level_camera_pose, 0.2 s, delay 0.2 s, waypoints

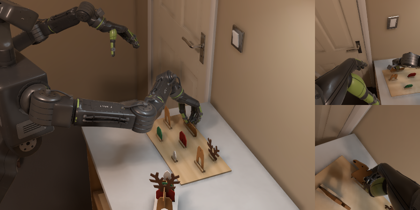R 136 1094 1607, 4 97 -23, 90 7 42, 0, tips 16 44 123, 22 57 124, 3 56 121, -12 66 122, -28 68 109. L -128 843 1762, 33 87 -36, -82 8 -57, 96, tips 15 12 123, 21 -106 124, 4 -106 125, -13 -107 122, -28 -104 102. Base. Camera 1947, 0 53 84, 100 -1 0
R534774652504597477590507542000t500500500i500500500m500500500r500500500l500500500 L468711690533587464418508443096t500500500i500500500m500500500r500500500l500500500 B500500500

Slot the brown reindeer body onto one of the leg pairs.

R534774652504597477591507542000t501516493i499494498m501495497 L476712665535576446414502448096 B501500500
